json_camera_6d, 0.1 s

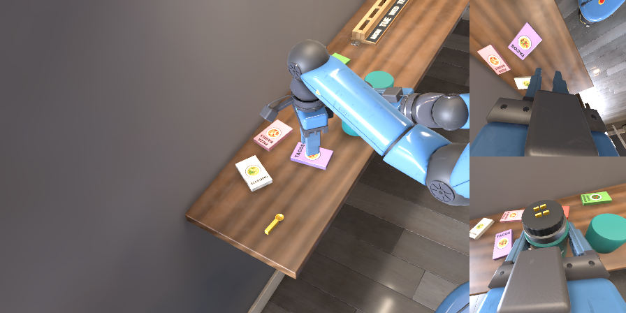R 308 -128 1169, -68 -15 72, 62 -64 46, 75. L 163 -28 1030, 13 65 74, 18 72 -67, 26. Base. Camera 903, -13 -66 -74
{"right": {"position": [0.308, -0.128, 1.169], "rotation": [-0.394, -0.753, -0.528, 0.617, -0.642, 0.455], "gripper": 0.075}, "left": {"position": [0.163, -0.028, 1.030], "rotation": [0.975, -0.222, 0.020, 0.178, 0.723, -0.667], "gripper": 0.026}, "base": [0.000, 0.000, 0.000]}

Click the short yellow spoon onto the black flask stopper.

{"right": {"position": [0.308, -0.127, 1.170], "rotation": [-0.394, -0.753, -0.527, 0.617, -0.641, 0.456], "gripper": 0.061}, "left": {"position": [0.133, 0.020, 1.021], "rotation": [0.912, -0.374, 0.168, 0.387, 0.655, -0.649], "gripper": 0.026}, "base": [0.000, 0.000, 0.000]}
